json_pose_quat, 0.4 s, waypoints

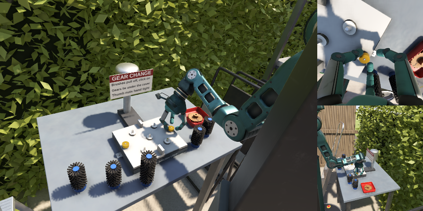R 278 318 60, 0 1 -100, 73 -69 0, 38, tips 0 -29 153, 23 13 153, -23 13 152. Base. Camera -390 206 624, 79 22 -57, 33 -94 10
{"arm": {"position": [0.278, 0.318, 0.060], "rotation": [0.002, -0.918, -0.396, -0.003], "gripper": 0.038, "thumb": [0.000, -0.029, 0.153], "index": [0.023, 0.013, 0.153], "middle": [-0.023, 0.013, 0.152]}, "base": [0.000, 0.000, 0.000]}

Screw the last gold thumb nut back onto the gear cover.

{"arm": {"position": [0.262, 0.317, 0.058], "rotation": [-0.001, -0.919, -0.394, -0.003], "gripper": 0.035, "thumb": [0.000, -0.026, 0.153], "index": [0.022, 0.012, 0.152], "middle": [-0.022, 0.013, 0.153]}}
